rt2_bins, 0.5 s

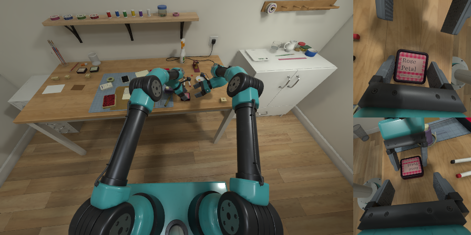R 783 -169 72, 1 85 -53, 100 -1 0, 90. L 780 -86 37, -1 -61 -79, -100 1 0, 75. Camera 43 -2 742, 59 -1 -81, -2 -100 0

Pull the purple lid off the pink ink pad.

0 128 128 128 128 128 128 11 128 128 124 128 128 128 92
